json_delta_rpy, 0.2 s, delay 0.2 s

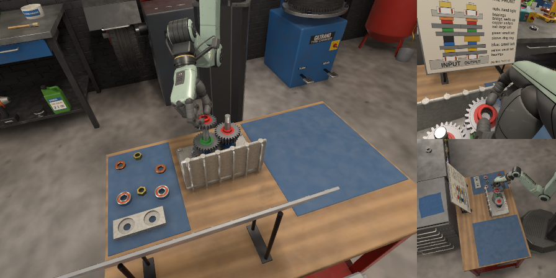R 554 77 200, 6 40 -91, 99 -17 -1, 14, tips 23 32 130, 24 77 131, 8 54 76, -13 52 67. Base. Camera 1082 241 666, -68 -20 -70, -23 97 -6

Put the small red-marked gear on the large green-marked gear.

{"arm": {"position": {"x": 0.0, "y": -0.1, "z": -8.7}, "rotation": {"roll": 0.0, "pitch": 0.1, "yaw": 0.6}, "grip": 0.00}}
